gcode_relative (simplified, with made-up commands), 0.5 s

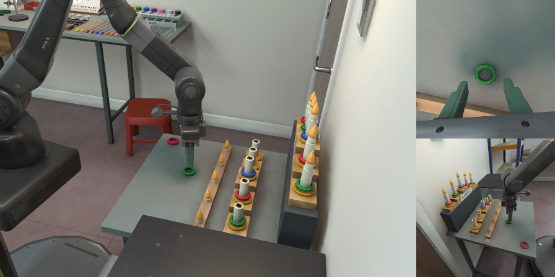R 238 -463 58, 0 0 -100, 88 47 0, 50. Base. Camera -545 -816 680, 78 30 -54, 38 -93 4

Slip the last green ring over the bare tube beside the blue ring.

G91 G1 X-0.2 Y0.5 Z-32.2
